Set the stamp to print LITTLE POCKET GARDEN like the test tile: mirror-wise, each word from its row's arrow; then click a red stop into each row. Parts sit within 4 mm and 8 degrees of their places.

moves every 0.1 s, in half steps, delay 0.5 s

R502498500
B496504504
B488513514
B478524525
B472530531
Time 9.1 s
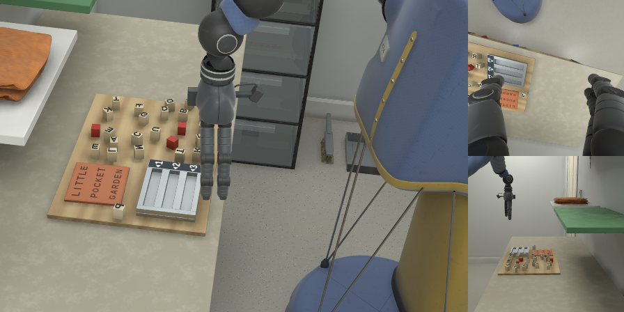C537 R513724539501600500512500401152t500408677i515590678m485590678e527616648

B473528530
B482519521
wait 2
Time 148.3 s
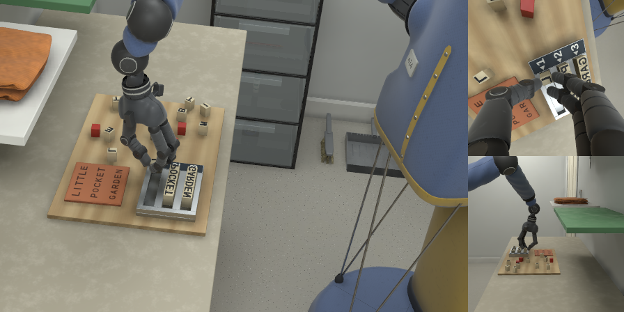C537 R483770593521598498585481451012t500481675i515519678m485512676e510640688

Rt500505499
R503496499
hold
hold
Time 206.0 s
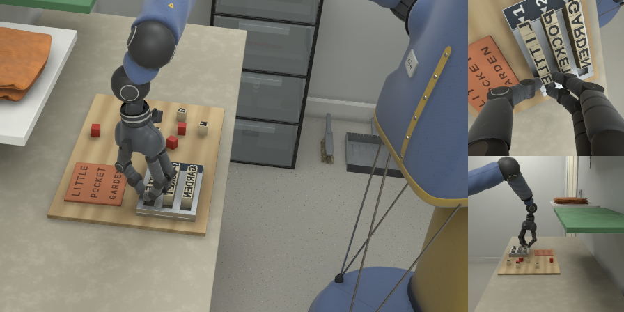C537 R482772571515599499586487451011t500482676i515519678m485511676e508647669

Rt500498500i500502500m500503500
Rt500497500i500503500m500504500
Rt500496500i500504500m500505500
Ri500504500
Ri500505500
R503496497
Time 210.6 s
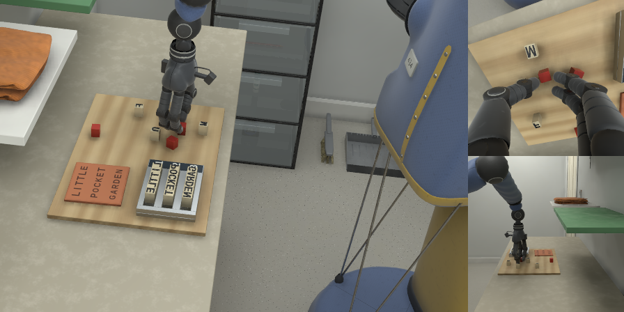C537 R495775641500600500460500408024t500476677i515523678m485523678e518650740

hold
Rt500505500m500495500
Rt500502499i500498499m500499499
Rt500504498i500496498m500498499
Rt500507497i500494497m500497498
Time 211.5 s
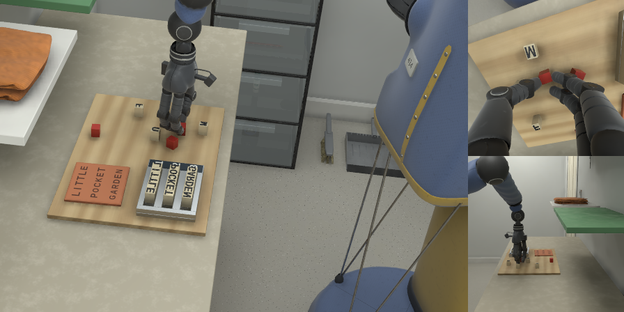C537 R495776641500600500460499408016t500480677i515519679m485518678e518650740

R506442468501482496500m500499500
R506464441501468496500e489476448
R506484412500454494500e478480422
R509494390499440491500e470488401
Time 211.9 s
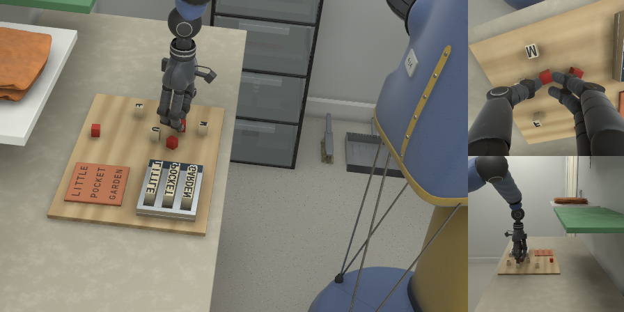C537 R495772641499600500460499408012t500482676i515519678m485515676e518649740

R511496376497430491500e468492387
R513498372494428492500e471494384
R513498372492428491500e477496384
R512498372492430491500e484498382
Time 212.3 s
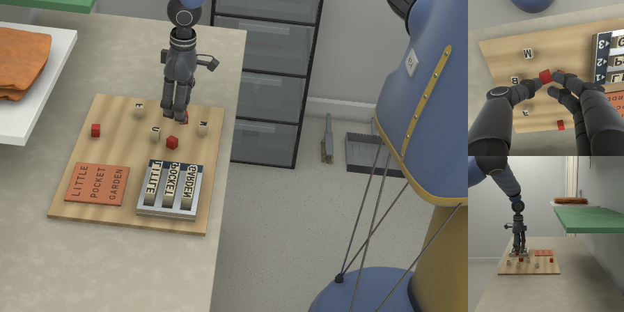C537 R496763633502600500476500403012t500482676i515519678m485513676e519642735

R511498371490430493500e489500381
R511498371488428492500e495500381
R511500378488432492500e499502387
R511504390489440495500e502506398
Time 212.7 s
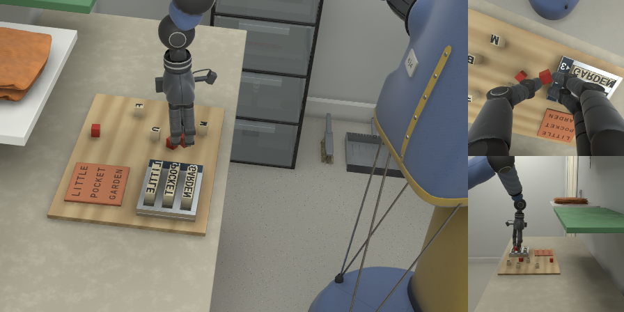C537 R498763607509600500526497404012t500482676i515519678m485513676e513639711

R510504415491454495500e503508421
R506502445492470498500e503508451
R503500471494484498500
hold
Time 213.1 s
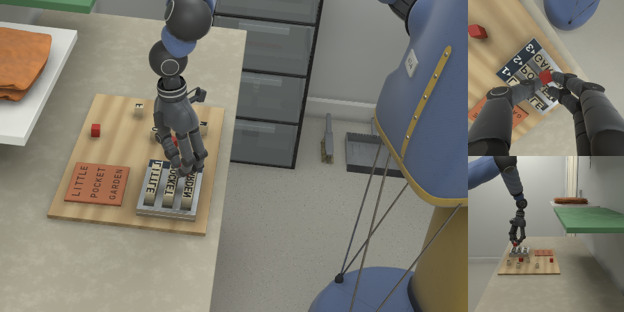C537 R500763580516599499571488430012t500482676i515519678m485513676e511637684

Ri500491497
R503498499499500502500
hold
hold
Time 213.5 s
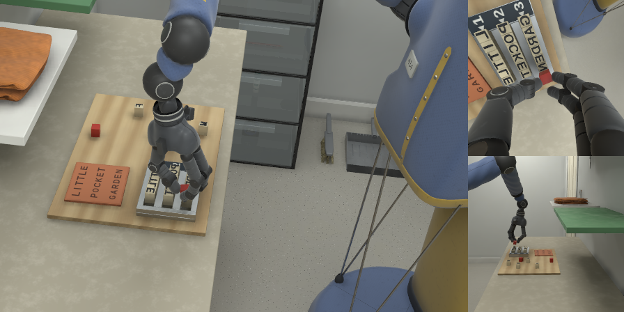C537 R501764564520598499587482455012t500482676i515519678m485513676e512638666

R502504501501510498500
R504510501501518496500
R504518501
R504524501
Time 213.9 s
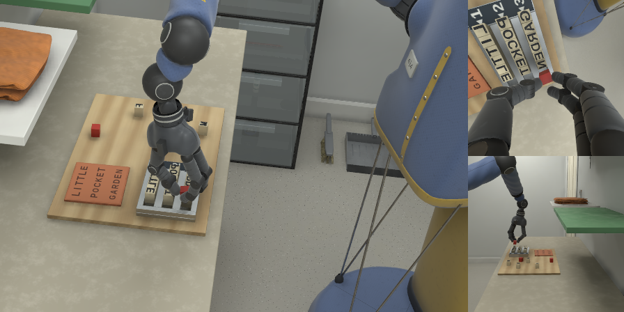C537 R501764563520598499588482457012t500482676i515519678m485513676e512638665

R502522501502500501500
R501516503
R499508502
R497504501499500502500
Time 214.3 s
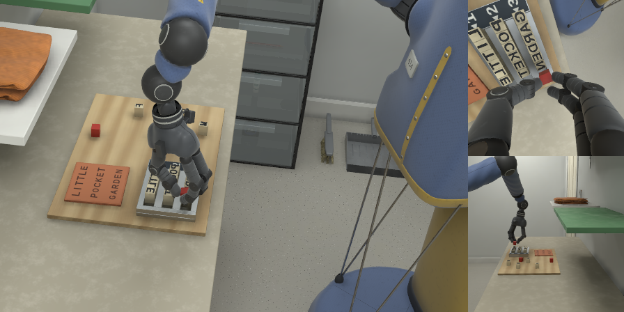C537 R501766564521598497584481450012t500482676i515519678m485513676e511640667

R501502498500500506500
R508502496500500513500
R512502495502500526500
R516502497502500534500e519466479
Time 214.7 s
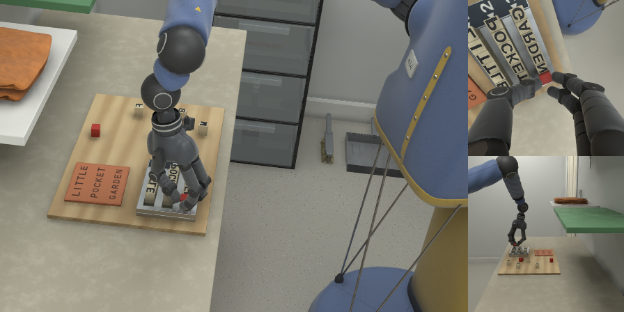C537 R501770564521598498584481449012t500482676i515519678m485513676e510643666

R511502497502500526500e514474481
hold
R503498499
hold
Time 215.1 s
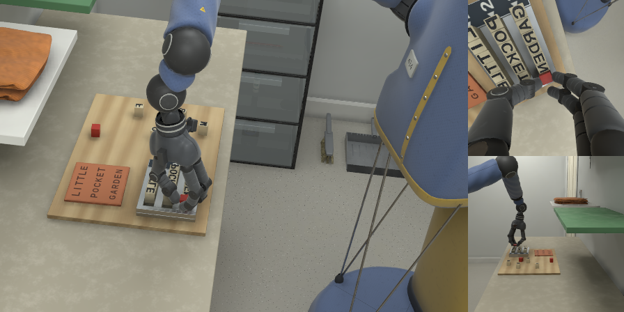C537 R501771564515599498585486449011t500482676i515519678m485513676e510643666

hold
hold
hold
R504498499
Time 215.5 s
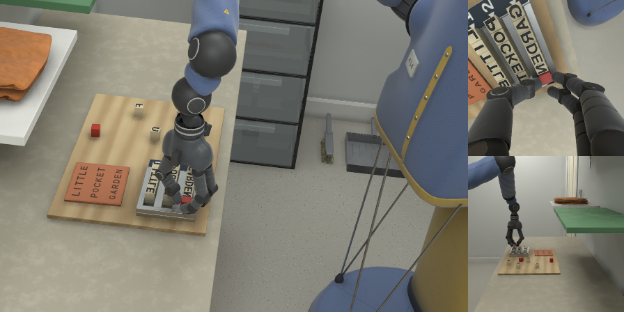C537 R502772564500600500586500449012t500482676i515519678m485513676e513637663

hold
hold
hold
Rt500502499i500495498
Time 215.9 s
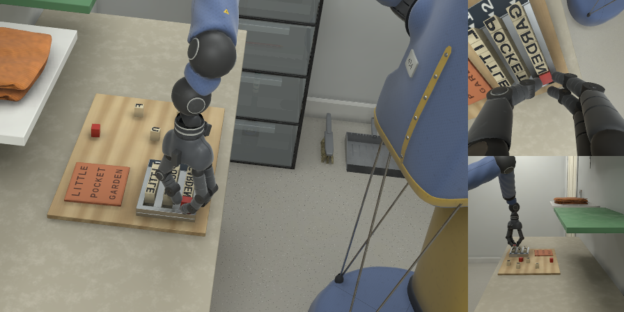C537 R503772564500600500586499449012t500482676i515519678m485513676e513637663

Rt500501500i500499500
Rt500499500i500502500m500502500
Rt500497500i500503500m500503500
Rm500503500
hold
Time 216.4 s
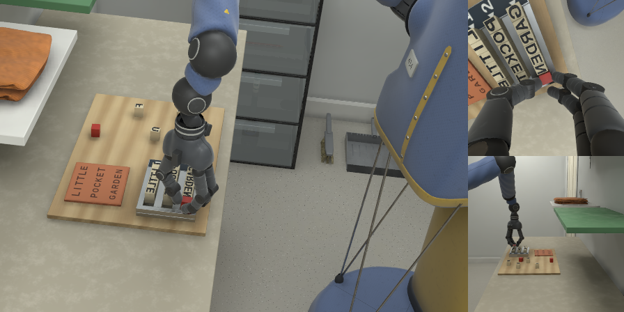C537 R503772564500600500586499449012t500482676i515519678m485513676e513637663

Ri500501500m500503501
Rt500499500m500504501
R503494499t500498501m500504502
R503484499m500504501
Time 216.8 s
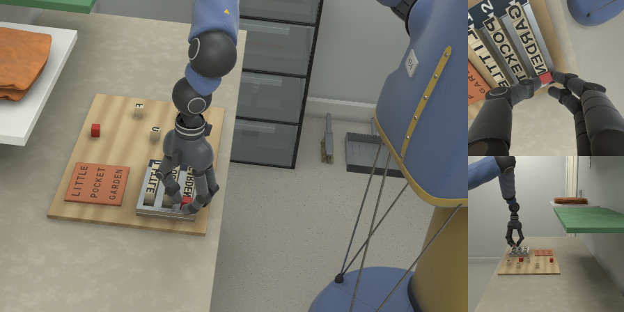C537 R503772564500600500586499449016t500480676i515521679m485515676e513637663

R504478499500498500500
R511478499499496496500
R517484499499494491500i500499500
R524490497500490485500
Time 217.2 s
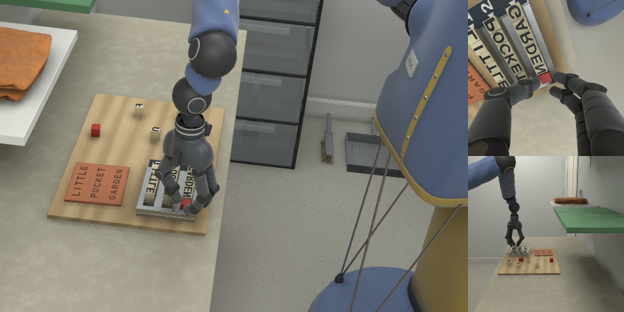C537 R503772564500600500586499449020t500478676i515523679m485519677e513637663

R524498497500490485500
R520502496499492489500
R513506498500496494500
R506512500
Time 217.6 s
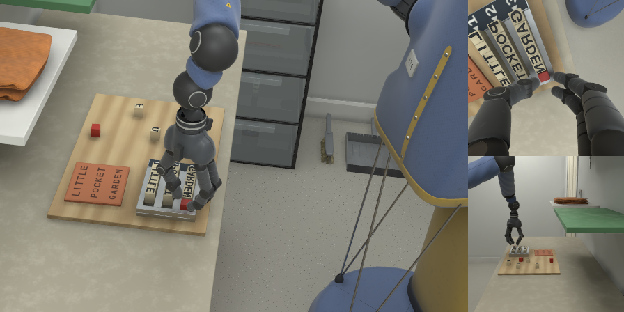C537 R504768564503600499587497451023t500477677i515523679m485522678e513636664

R504516499501500498500
R503516499
R504518499
R504520499t500498501
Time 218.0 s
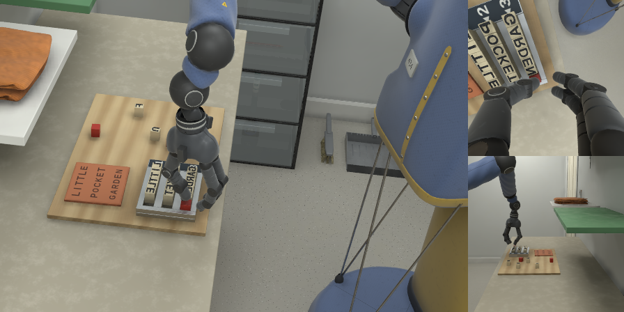C537 R508768563511599499589490456023t500477677i515522679m485522678e512637665

Rt500497502
hold
Rt500496503
Rt500495503
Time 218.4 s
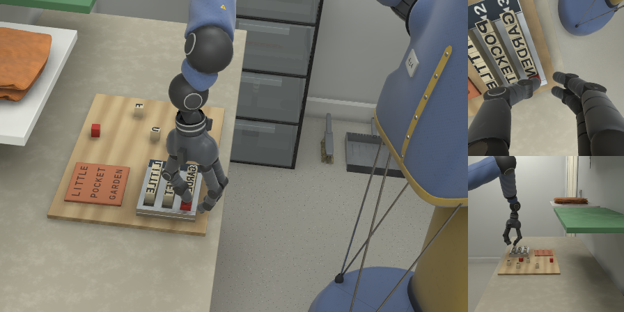C537 R508769564511599499589489456021t500478676i515522679m485522678e512639665

hold
R505508497t500494503
R503492499t500493504e501498504
R503480499e504490508
R502472501
R500472508500502500500t500502499
R495480522500506500500t500503498
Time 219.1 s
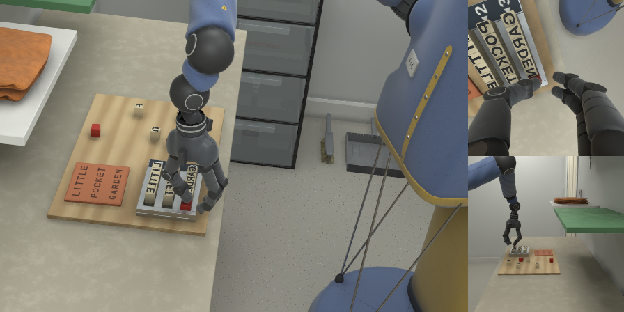C537 R508770564511599500589490456020t500479675i515522679m485522678e512639664

R490488547501514503500t500503498
R480492578503522505500t500502499e494496574
R471492606503530505500e496496599
R465494625503536505500e499500619
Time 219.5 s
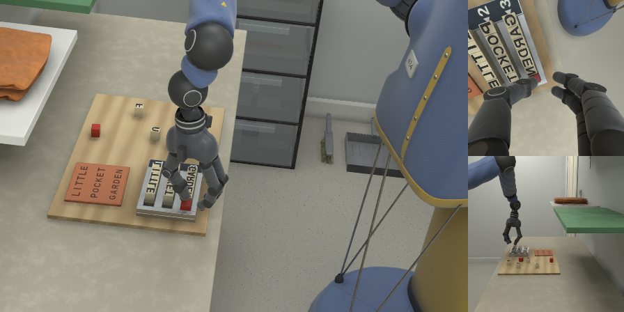C537 R508767564512599500589489457027t500473679i515522679m485522678e513636665

R464500637502540507500e503506625
R461506639504540508500e507508626
R465512632505538506500e510514616
R470518616503534505500e510518602
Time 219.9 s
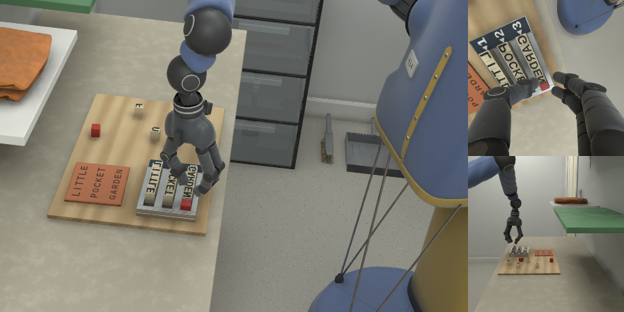C537 R505764574510599499585491448023t500476677i515522679m485522678e513635676

R476518591503526505500e509518578
R484514560503518505500e505516550
R493508529501510503500e503512524
R499502510
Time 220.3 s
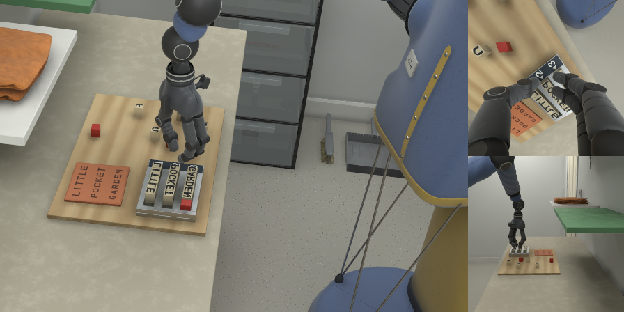C537 R497764602505600498567495426023t500476677i515522679m485522678e514635703

hold
hold
hold
hold
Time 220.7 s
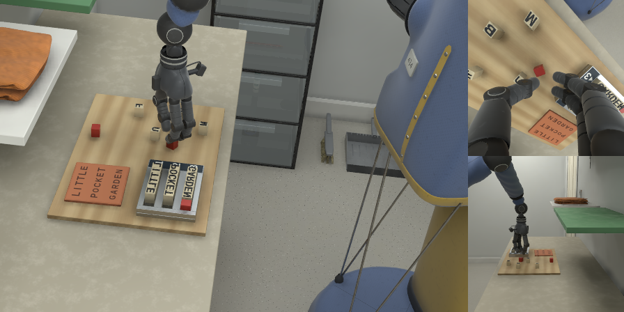C537 R492768622502600498551498414023t500476677i515522679m485522678e516638720

hold
R501496498
hold
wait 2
R502506501502502501500
